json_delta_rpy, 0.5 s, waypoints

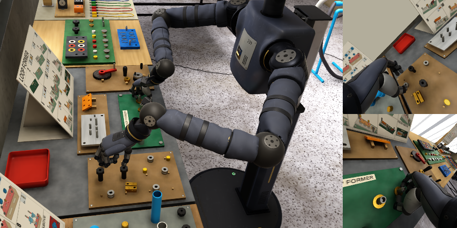R 484 -123 3, 2 4 -100, 63 -77 -2, 12, tips 17 29 107, 18 68 107, 6 45 64, -10 42 57, -22 41 52. L 629 332 113, 0 0 -100, -98 18 0, 36, tips 15 -21 125, 24 -73 125, 6 -73 125, -10 -40 66, -21 -39 60. Base. Camera 685 1109 890, -21 -77 -60, -97 21 8

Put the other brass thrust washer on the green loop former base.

{"right": {"position": {"x": 0.1, "y": 0.0, "z": -0.6}, "rotation": {"roll": 0.0, "pitch": 0.2, "yaw": 0.0}, "grip": 0.18, "thumb": {"thumb_x": -0.1, "thumb_y": -4.2, "thumb_z": 0.5}, "index": {"index_x": -0.1, "index_y": 4.1, "index_z": -0.1}, "middle": {"middle_x": 0.0, "middle_y": 0.0, "middle_z": -0.1}, "ring": {"ring_x": -0.2, "ring_y": 0.2, "ring_z": -0.2}, "little": {"little_x": 0.6, "little_y": -0.8, "little_z": 0.3}}, "left": {"position": {"x": 0.4, "y": -0.2, "z": -0.3}, "grip": 1.00, "thumb": {"thumb_x": -0.1, "thumb_y": 32.7, "thumb_z": -1.4}, "index": {"index_x": 0.1, "index_y": -32.0, "index_z": -0.7}, "middle": {"middle_x": 0.0, "middle_y": -33.6, "middle_z": 0.2}, "little": {"little_x": 0.2, "little_y": 0.0, "little_z": 0.1}}}
